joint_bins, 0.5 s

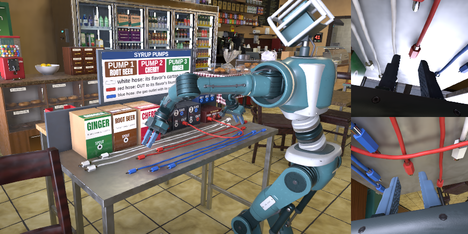R joints 92 17 -117 95 -96 98 -8, 423 -160 861, -3 -57 -82, 100 -5 0, 30. L joints 92 59 -117 90 -120 82 -54, 478 486 862, 4 56 -83, -100 5 -2, 30. Torso joints 390. Base. Camera -480 1197 1326, 71 -65 -27, -68 -74 2

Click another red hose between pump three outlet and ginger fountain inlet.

124 132 124 127 124 124 130 57 123 132 126 128 123 120 127 57 128 128 128 128
